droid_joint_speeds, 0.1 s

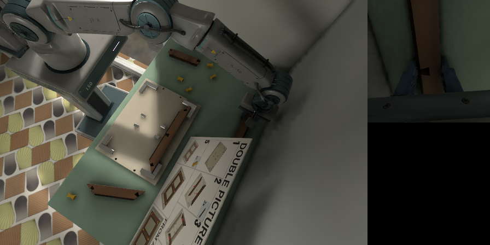R joints -12 74 -18 43 19 66 95, 762 74 856, 0 0 -100, -99 11 0, 33. Torso joints 569. Base. Camera 639 -255 1522, -14 30 -94, 92 40 -1

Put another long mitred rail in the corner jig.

[-0.01, -0.07, -0.01, 0.03, -0.01, 0.04, 0.00, 1.00, 0.001, 0.000, 0.000, 0.00]
